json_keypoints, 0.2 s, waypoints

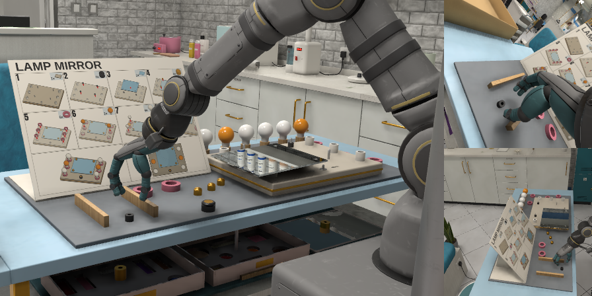R 527 230 903, 1 0 -100, 90 44 1, 41, tips 12 13 104, 20 66 105, 6 66 105. Base. Camera -365 647 1234, 80 -55 -24, -56 -83 4
{"arm": {"points": [526.5, 230.6, 1023.0, 500.2, 217.2, 902.8, 554.7, 243.8, 903.3], "thumb": [12.4, 12.7, 104.3], "index": [20.1, 66.1, 105.2], "middle": [5.8, 65.7, 105.1]}, "base": [0.0, 0.0, 0.000]}

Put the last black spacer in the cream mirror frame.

{"arm": {"points": [526.3, 232.5, 1000.7, 503.3, 221.0, 880.7, 549.5, 244.1, 880.7], "thumb": [12.4, 18.7, 104.3], "index": [20.1, 61.1, 105.2], "middle": [5.8, 60.7, 105.1]}, "base": [0.0, 0.1, 0.000]}
